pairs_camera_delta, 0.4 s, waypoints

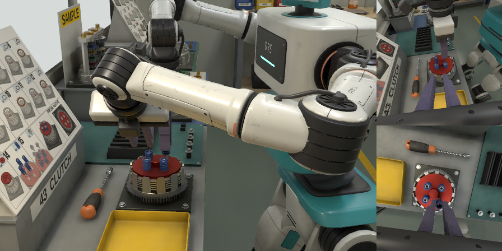R -53 42 1051, 0 93 37, 5 -37 93, 19. L -91 28 881, 4 40 92, 100 2 -5, 20. Base. Camera 549, 0 -93 -37

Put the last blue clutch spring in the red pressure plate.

R: position x=+0 y=+10 z=+4 rotation rx=+0.2 ry=+0.0 rz=+0.1 grip=-6 | L: position x=+0 y=+0 z=+0 rotation rx=-0.1 ry=-0.1 rz=+0.1 | base forward=+0 left=+0 turn_left=+0.0
